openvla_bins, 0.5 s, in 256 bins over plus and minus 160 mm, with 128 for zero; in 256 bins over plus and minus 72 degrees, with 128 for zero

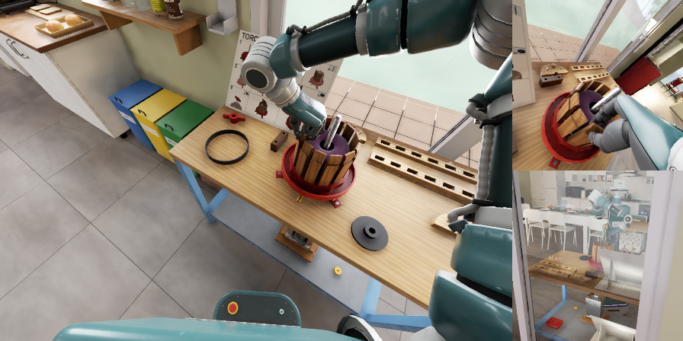R 129 -96 529, 5 57 82, 100 4 -9, 5, tips 15 35 125, 24 54 126, 6 55 125, -10 43 56, -22 42 51. Base. Camera 573, 0 -58 -81

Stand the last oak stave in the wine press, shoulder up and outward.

129 131 134 128 129 129 0 128 128 128 128 128 128 128 128 128 128 128 128 128 128 128 128 128 128
